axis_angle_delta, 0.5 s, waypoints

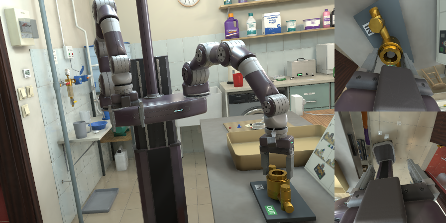R 311 -160 1133, 0 0 -100, 0 -100 0, 94. L 569 281 961, 0 -1 -100, 77 64 -1, 67. Base. Camera 1438 -229 1394, -96 19 -20, 21 97 -11

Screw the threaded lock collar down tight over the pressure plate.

right position: 0.0 0.0 0.0
left position: 0.0 0.0 0.0; rotation: 0.00 -0.01 1.00 29.5; gripper: 4.4
base: 0.0 0.0 0.0
